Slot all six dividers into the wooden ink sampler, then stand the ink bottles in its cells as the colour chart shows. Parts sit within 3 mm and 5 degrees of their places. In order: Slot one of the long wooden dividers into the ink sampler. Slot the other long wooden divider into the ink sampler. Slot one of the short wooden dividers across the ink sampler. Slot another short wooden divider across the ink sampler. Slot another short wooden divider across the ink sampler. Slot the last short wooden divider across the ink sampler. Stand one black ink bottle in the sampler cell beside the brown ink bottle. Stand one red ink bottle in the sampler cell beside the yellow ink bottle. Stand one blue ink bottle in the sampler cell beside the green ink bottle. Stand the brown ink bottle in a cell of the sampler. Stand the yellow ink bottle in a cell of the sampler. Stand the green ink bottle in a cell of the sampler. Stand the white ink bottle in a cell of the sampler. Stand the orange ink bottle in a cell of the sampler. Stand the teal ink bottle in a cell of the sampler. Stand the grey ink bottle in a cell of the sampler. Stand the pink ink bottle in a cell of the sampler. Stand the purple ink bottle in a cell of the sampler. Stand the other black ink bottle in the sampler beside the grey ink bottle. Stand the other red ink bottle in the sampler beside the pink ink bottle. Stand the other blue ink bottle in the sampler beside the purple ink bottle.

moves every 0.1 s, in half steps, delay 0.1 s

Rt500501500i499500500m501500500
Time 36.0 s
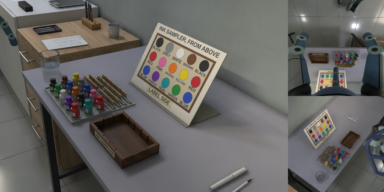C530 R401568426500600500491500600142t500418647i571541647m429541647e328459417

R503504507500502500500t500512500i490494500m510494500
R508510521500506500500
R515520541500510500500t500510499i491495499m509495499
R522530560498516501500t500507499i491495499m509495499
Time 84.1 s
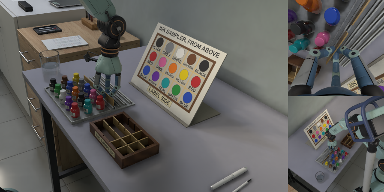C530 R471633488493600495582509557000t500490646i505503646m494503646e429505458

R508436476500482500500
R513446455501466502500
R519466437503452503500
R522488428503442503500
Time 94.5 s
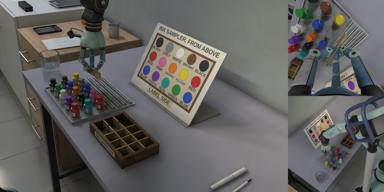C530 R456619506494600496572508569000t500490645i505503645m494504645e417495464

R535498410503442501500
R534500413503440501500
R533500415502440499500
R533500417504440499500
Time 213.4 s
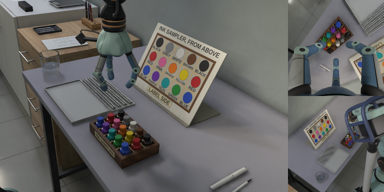C530 R483594437500600500564500577060t500462647i533519647m467519647e415478426

done
